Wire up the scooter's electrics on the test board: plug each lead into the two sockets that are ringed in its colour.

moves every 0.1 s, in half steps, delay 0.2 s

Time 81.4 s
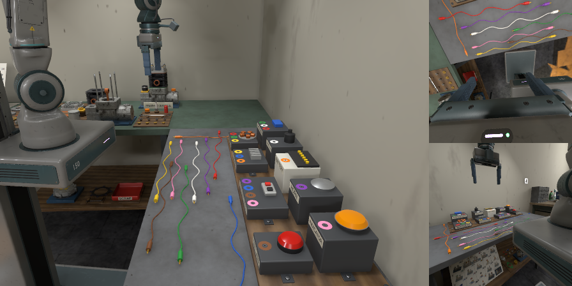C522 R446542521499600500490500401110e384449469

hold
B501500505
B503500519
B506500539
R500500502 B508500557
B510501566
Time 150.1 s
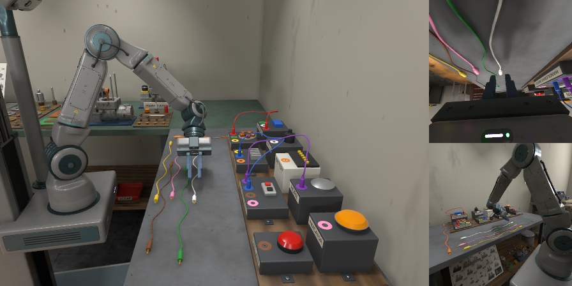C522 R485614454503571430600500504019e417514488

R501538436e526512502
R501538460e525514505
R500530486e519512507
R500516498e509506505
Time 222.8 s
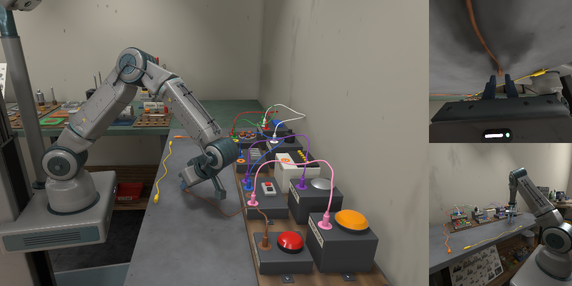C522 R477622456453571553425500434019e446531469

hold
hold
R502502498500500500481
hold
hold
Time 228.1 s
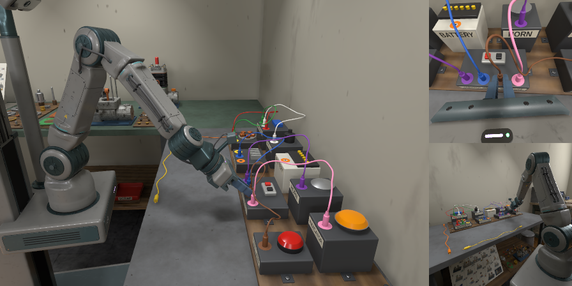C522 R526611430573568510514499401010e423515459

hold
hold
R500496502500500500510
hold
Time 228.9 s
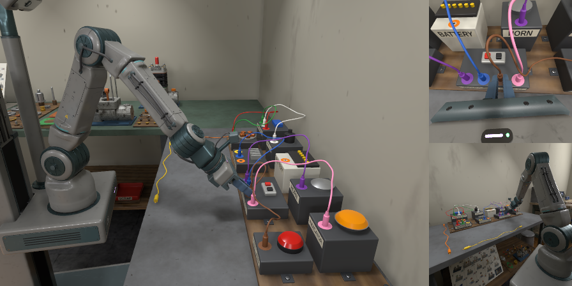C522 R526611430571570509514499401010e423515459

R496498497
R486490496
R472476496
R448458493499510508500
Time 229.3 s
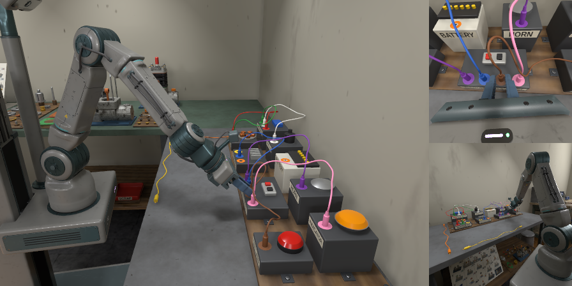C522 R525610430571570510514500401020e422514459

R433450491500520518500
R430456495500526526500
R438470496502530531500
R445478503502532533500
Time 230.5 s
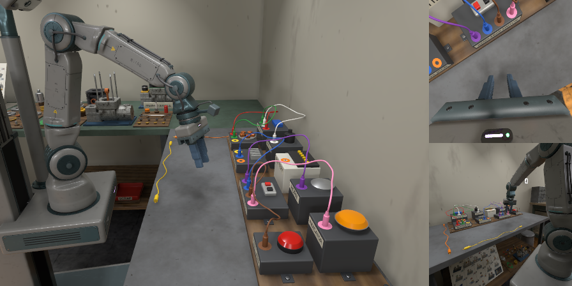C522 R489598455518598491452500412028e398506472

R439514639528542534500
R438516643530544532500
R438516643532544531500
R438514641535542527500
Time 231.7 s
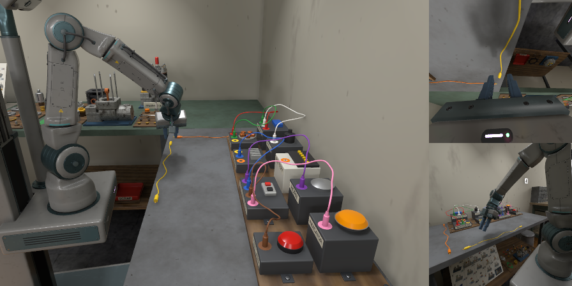C522 R455608534490579560402500482028e395506476

R495530520516518500500
hold
R500504500504502501500
R500500500
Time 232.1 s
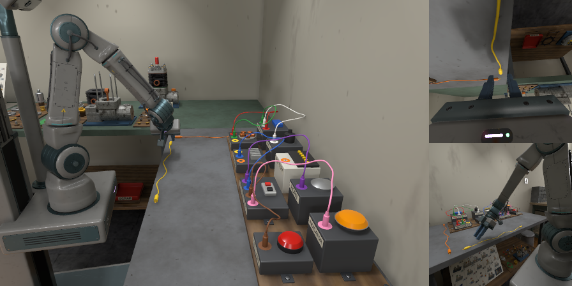C522 R453614540498571570400500496028e397507479

hold
R501502508500500500491
R499506524
R500516546e511508536
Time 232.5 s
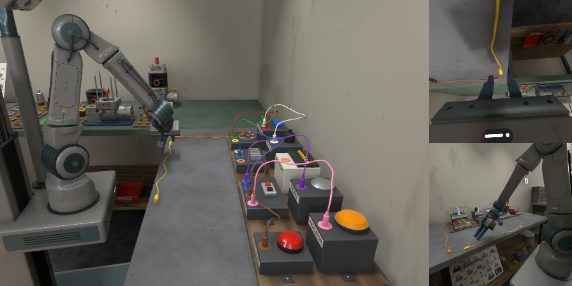C522 R453614541498571571400500497026e398507480

R499530566
R499538566
R500540542500502500500
R500530516
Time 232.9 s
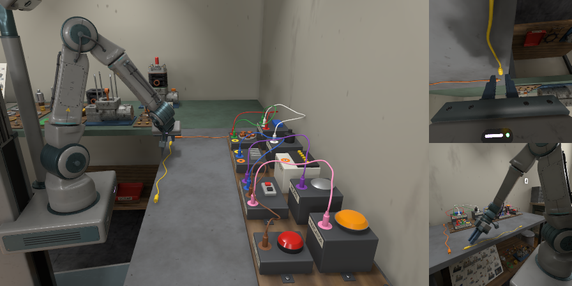C522 R453619552497571570400500496019e402510489

R499518504
hold
R500504500
hold
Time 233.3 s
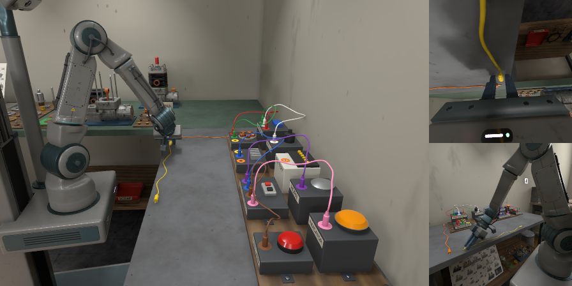C522 R453623554498571571400500497019e404511493

R500504500500500500481
hold
hold
hold
hold
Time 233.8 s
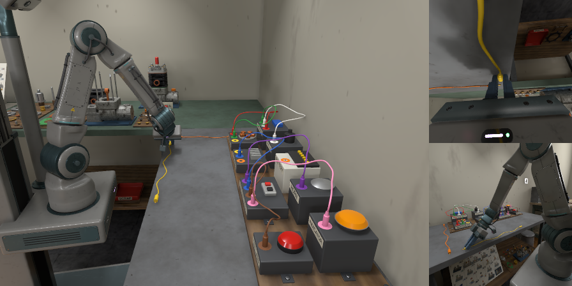C522 R452623554498570571400500497010e404511493

hold
R502488500496498499500
R504468501490492499500
R508440497480482497500
R519424491470472496500
R537430483463464493500
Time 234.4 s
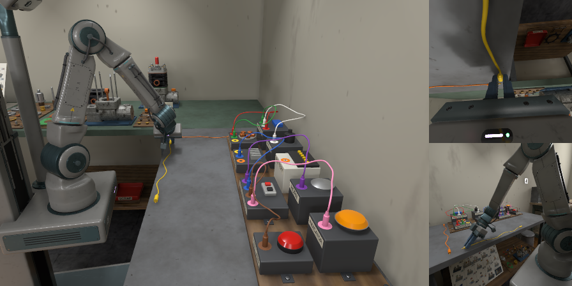C522 R453619555495573568400500493010e401510489

R549448478457460490500
R556462475454458486500
R556468475454456482500
R556476475457456478500e515520553
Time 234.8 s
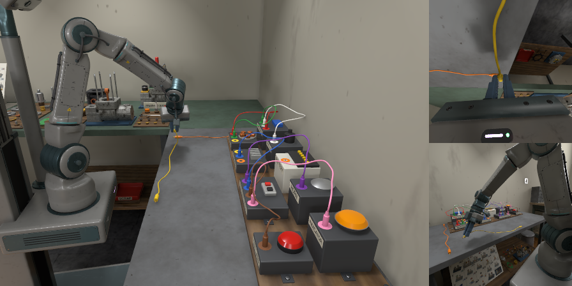C522 R461606551486589544405500468010e401510491

R558484478459456476500
R555490479461458473500
R558494478464458471500
R556494477466456467500
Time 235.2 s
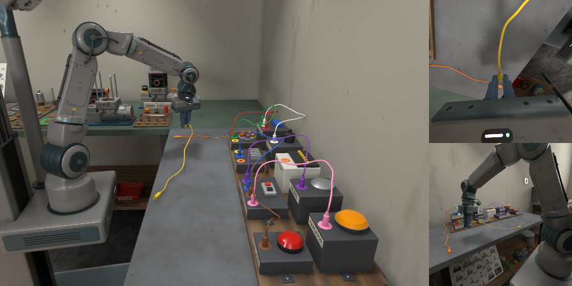C522 R472601547492599511420500440010e404514501

R555492479468456465500
R556488477473456462500
R558486478475458460500
R561484480477458459500
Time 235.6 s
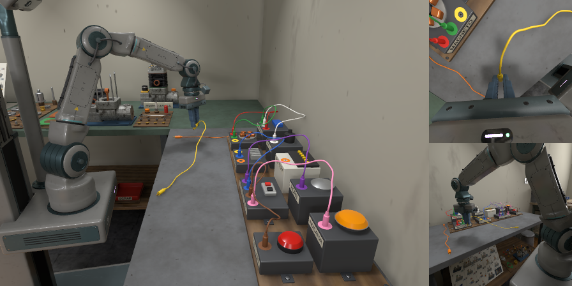C522 R483600542515598489442500419010e402515505

R567482483480456457500
R585488481484456455500
R601498484490458456500
R611516487493466463500
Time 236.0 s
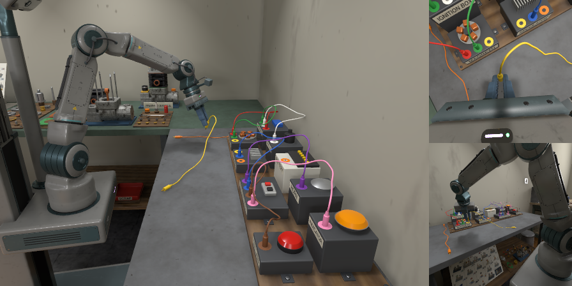C522 R497597539546587484469499405010e399514504

R604530492496474471500
R577536494498484482500
R547532496499492490500
R519520496
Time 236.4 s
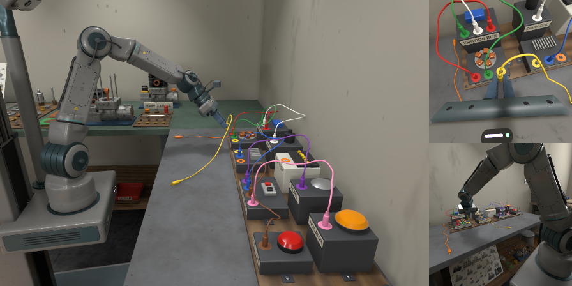C522 R518601536568573493491499400010e405519510

hold
R500500498502500500500
hold
hold
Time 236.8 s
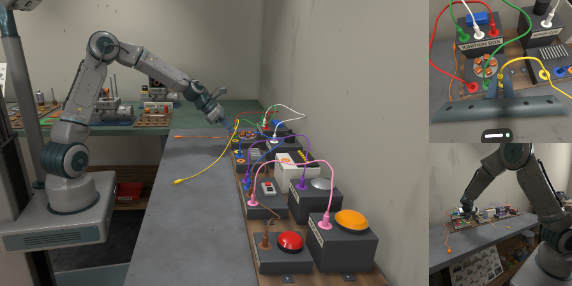C522 R521604536570571495493499400010e407520512

R501508496
R501516494500500498500
R501520494
R498516500
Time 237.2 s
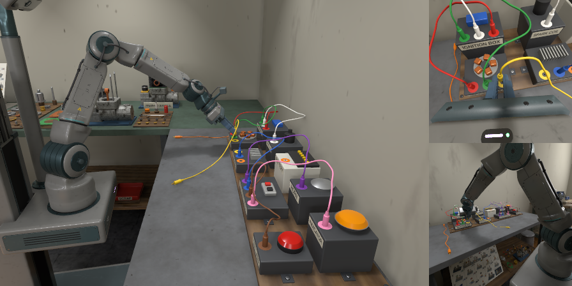C522 R522605536570571495493500400010e407521512

R498514498
R500516500
R500518500
R500518500
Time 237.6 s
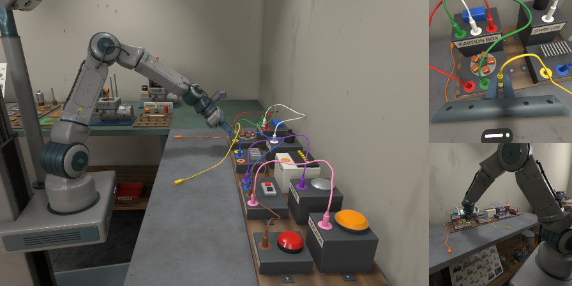C522 R521608535571571495493500400010e407522515

R500520500
R500524500
R500528500
R500530500
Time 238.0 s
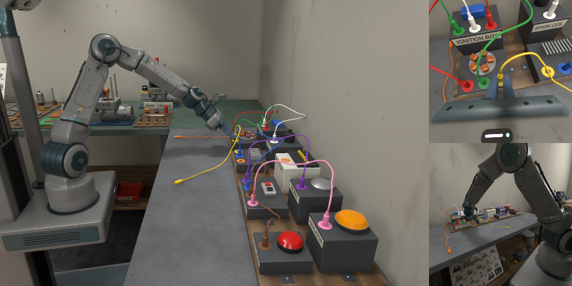C522 R521610535572570496493501400010e407523517

hold
R500526500
R500514500
R500502500
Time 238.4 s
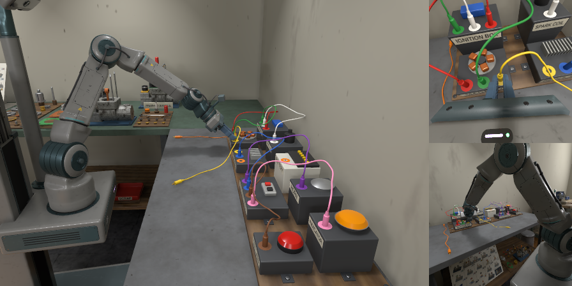C522 R521611535572569496494501400010e407524518

R500498500
hold
hold
hold
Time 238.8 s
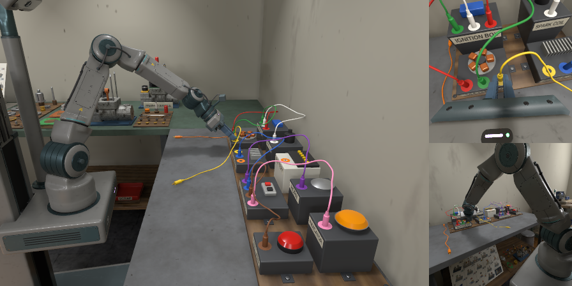C522 R522611535571571495493500400010e408523516

hold
hold
R498496502
hold
hold
R498496502500500500510
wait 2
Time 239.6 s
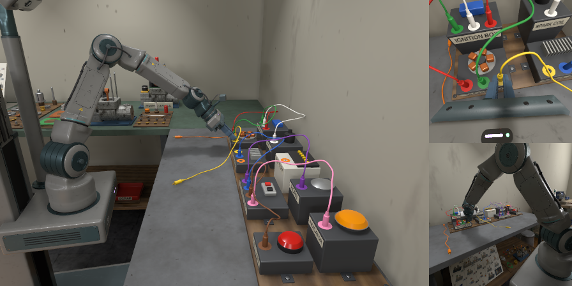C522 R521610535571571495493500400020e408523516

hold
R494494499
R482482500
R460466501499498506500
R435450503500492514500
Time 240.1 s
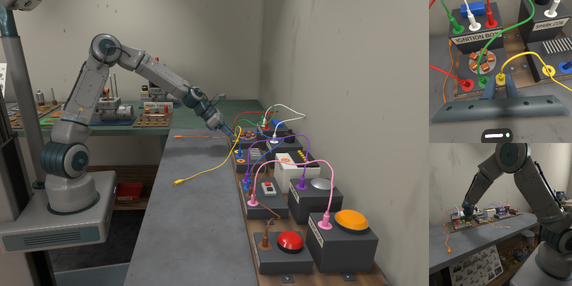C522 R521609536571571495493500400020e406522515

R419446499500486530500
R410452492500480546500
R419468475496474556500
R432484450496470560500
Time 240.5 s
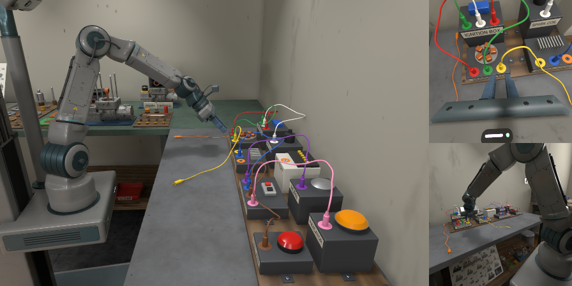C522 R507600536560580499500499400020e402512497

R449502426492470561508
R464514408490472561500
R469520401486472559500
R472522395484472558500
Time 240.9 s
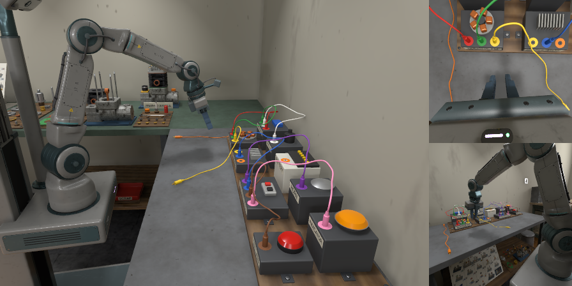C522 R494597524523597504520499402028e406511487

R472522393480472558500
R474522394478472558500e570534520
R474522394474472555500
R474522394470472554500
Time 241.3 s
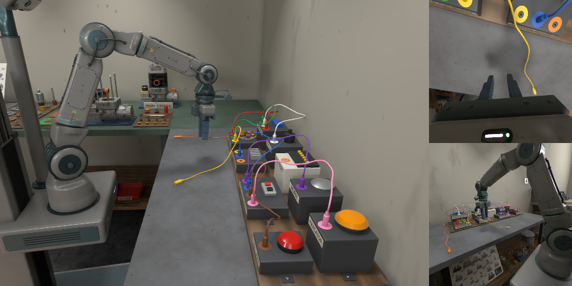C522 R489601504484598493539500408028e418515488

R475526402469472550500
R477534416469474546500
R480540441473480537500
R486542466480486526500
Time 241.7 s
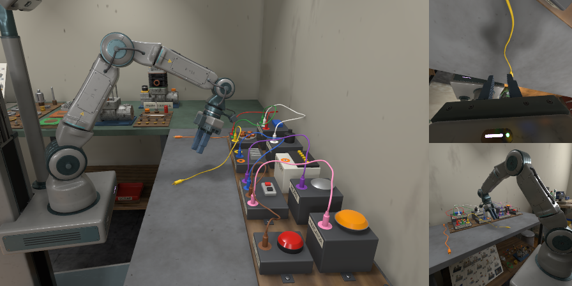C522 R484606484455583469557500418028e431523492

R492532485488492513500
R495516495495496505500
R498504500
hold
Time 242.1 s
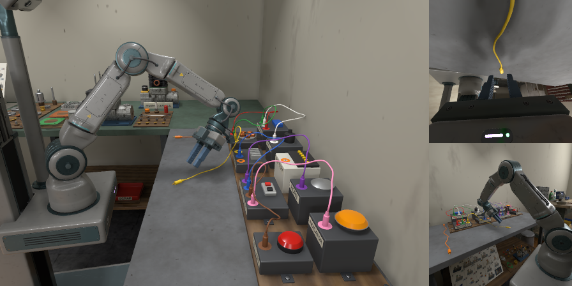C522 R481613477446571455564500423028e436528496

hold
hold
hold
R502502500
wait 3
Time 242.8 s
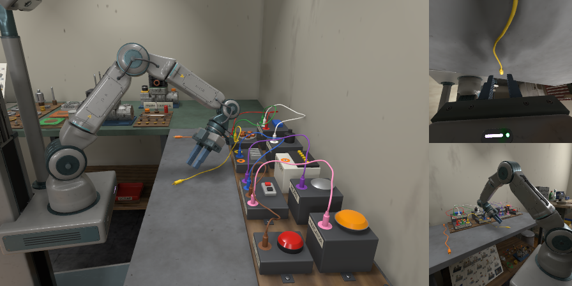C522 R481614477445571455564500423028e437528496

R486504486500500500491
R469512474
R449524457
R444534454
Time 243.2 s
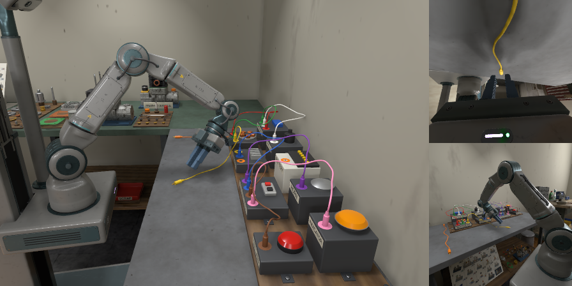C522 R478615475445571455564500423019e435527495

R456538464
R478536481
R495526493
hold
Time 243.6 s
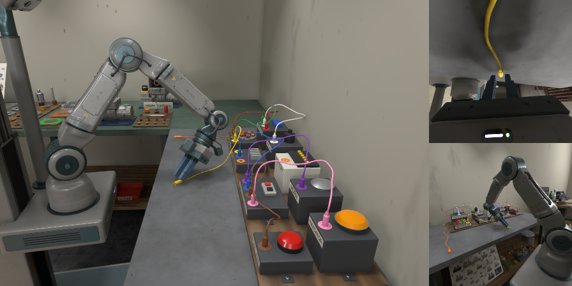C522 R470622468445571455564500423019e433524492

R500502500
hold
R500502500500500500481
hold
hold
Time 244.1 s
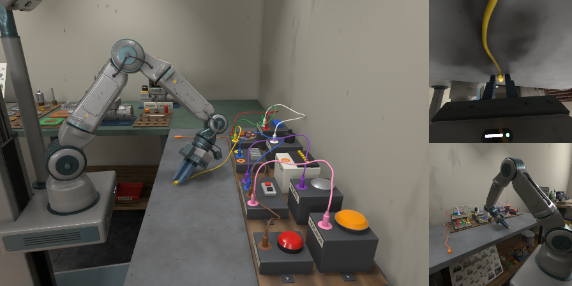C522 R470623467445571455564500423016e434525493

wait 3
R500486500503502496500
R500466502505506493500
R496436512508518487500
R496418526510530483500
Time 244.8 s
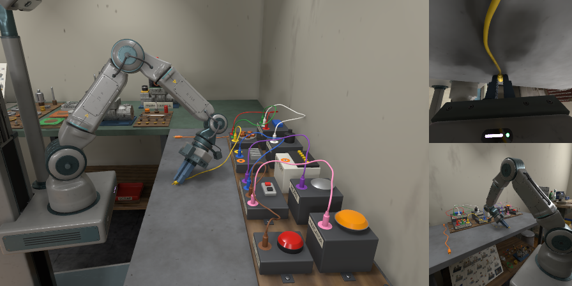C522 R470622468446572456563500423011e431523491

R498418544513544478500
R502434559514552474500
R511456568515550468500
R523472570514544459500
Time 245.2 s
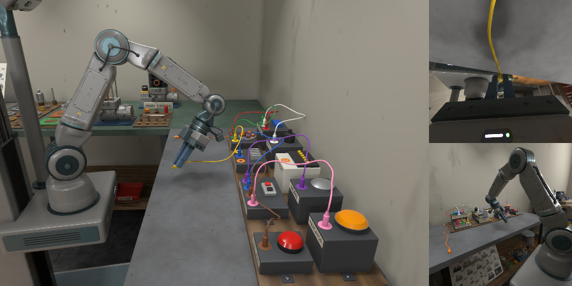C522 R469606474448582474543499410011e421515485

R535484569513538449500
R543490566512532445500
R548492563508526441500
R554490562504522440500
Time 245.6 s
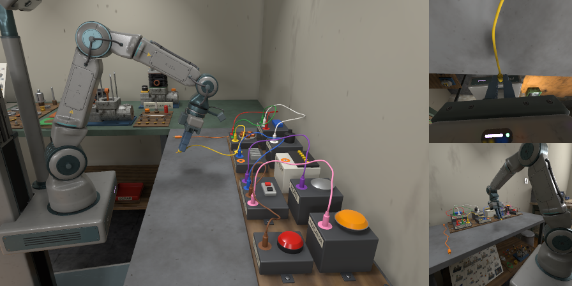C522 R475601488471596495514499401011e409510481

R557488558502516438500
R561486555501512436500
R568484550499510435500
R576484547497510435500
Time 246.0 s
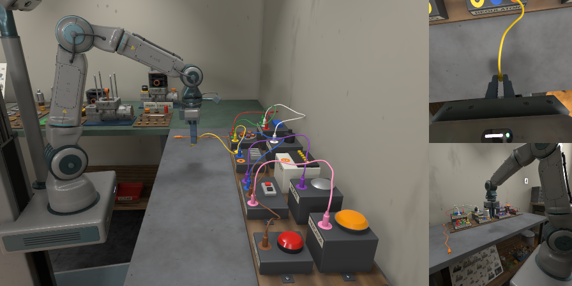C522 R485599500512599499499499400011e399507477

R594490535496512437500
R610498523496512441500e526512558
R617514504494512453500
R608528493494512467500
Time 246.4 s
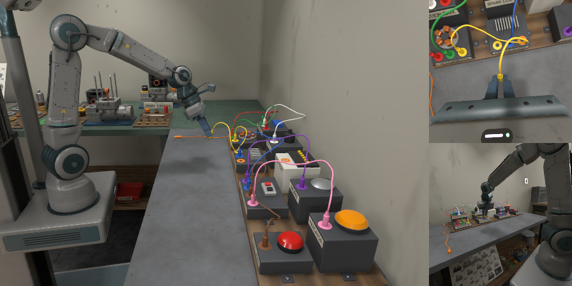C522 R502596509553585495490500400011e399508482

R579534485496510481500
R548532488497504490500
R519520493
R507508495
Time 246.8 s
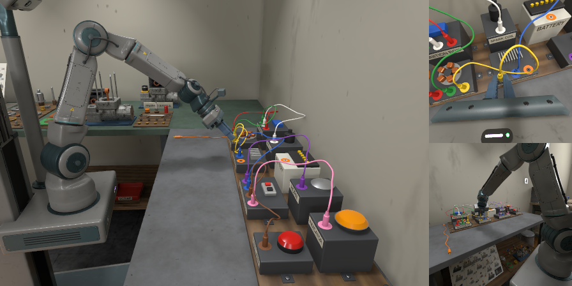C522 R521602508568572489483501401011e408514497

hold
hold
R488502498
R478504501
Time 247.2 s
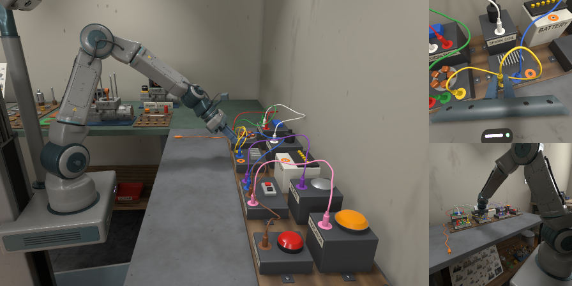C522 R522604507569571489483500401011e409514498

R469508502498500498500
R471514502
R490516501
R513516496
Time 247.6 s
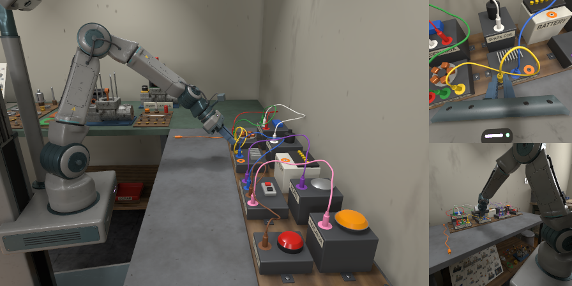C522 R518605507570570488483500401011e405514500

R527510494
R529502494
R527498496
R525500495
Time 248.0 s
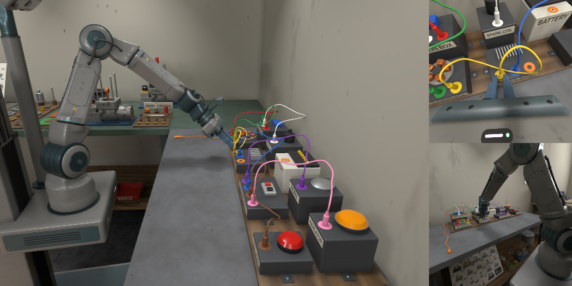C522 R520607507570570488483499401011e408515501

R510500499
R494500501
R490498503
hold
